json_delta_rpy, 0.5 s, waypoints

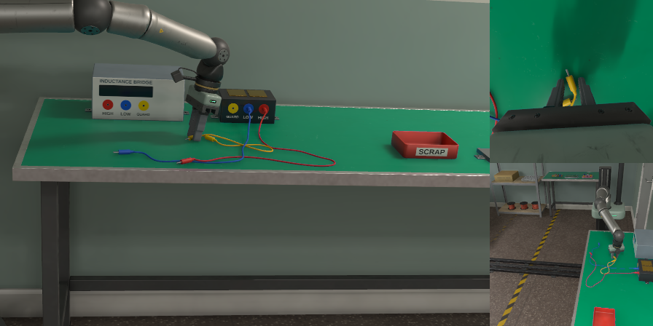R 685 122 15, -20 -7 -98, -33 94 0, 26. Base. Camera 511 -1925 666, 14 93 -33, 99 -13 7

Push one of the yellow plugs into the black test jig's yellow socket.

{"arm": {"position": {"x": 0.0, "y": 0.3, "z": 6.5}, "grip": 0.00}}
